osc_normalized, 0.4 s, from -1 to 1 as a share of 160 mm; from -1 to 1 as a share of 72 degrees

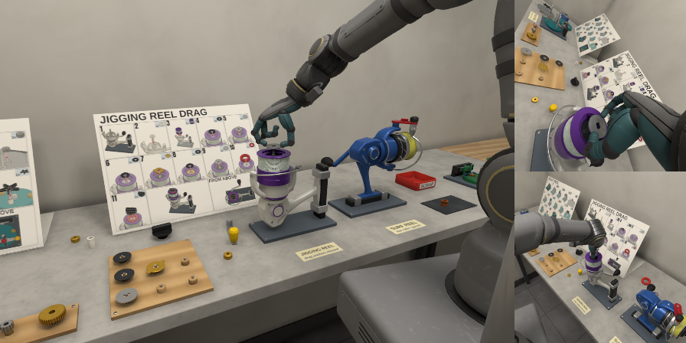R 464 206 207, 0 1 -100, 56 83 1, 18, tips 14 17 91, 14 59 92, 5 37 57. Base. Camera -198 400 390, 92 -22 -33, -23 -97 -1

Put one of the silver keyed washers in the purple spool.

[0.000, 0.001, -0.002, -0.001, 0.001, 0.003, 0.65, 0.000, 0.000, 0.000, 0.000, 0.000, 0.000, 0.000, 0.000, 0.000, 0.000, 0.000, 0.000]
